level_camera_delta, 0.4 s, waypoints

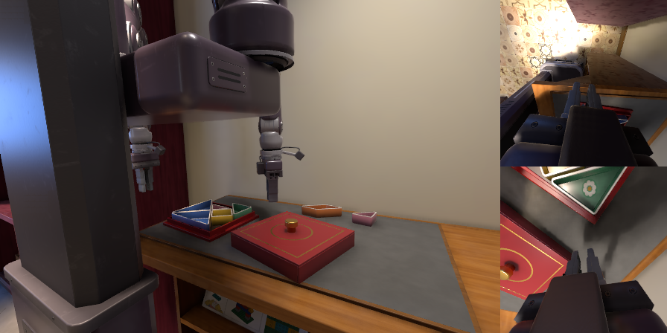R 63 214 756, 0 100 0, -9 0 100, 16. L -370 184 831, 0 100 0, 62 0 78, 16. Base. Camera 300, -1 15 99, 100 4 0

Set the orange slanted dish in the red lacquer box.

R655506547500502500500 L500500500 B500500500
